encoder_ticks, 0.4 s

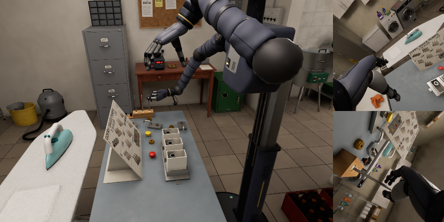R joints 24 64 -86 57 -109 -61 107, 493 -562 161, 90 -44 -9, 44 90 0, 21, tips 15 29 125, 24 65 125, 7 65 126, -10 40 66, -21 39 59. L joints 111 60 -73 126 85 -97 64, 441 218 611, 0 0 -100, -100 0 0, 96, tips 15 12 123, 21 -106 124, 4 -106 125, -13 -107 122, -28 -104 102. Torso joints 934. Base. Camera 514 927 807, -9 -88 -46, -99 11 -2
2318,2777,1067,2697,813,1349,3266,21,15,29,125,24,65,125,7,65,126,-10,40,66,-21,39,59,3313,2731,1217,3476,3020,943,2777,96,15,12,123,21,-106,124,4,-106,125,-13,-107,122,-28,-104,102,934,0,0,2048

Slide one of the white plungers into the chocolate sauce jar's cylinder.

2318,2780,1067,2701,813,1354,3263,10,15,35,125,24,60,125,7,59,126,-10,40,67,-21,39,60,3313,2731,1217,3476,3020,943,2777,96,15,12,123,21,-106,124,4,-106,125,-13,-107,122,-28,-104,102,934,0,0,2048
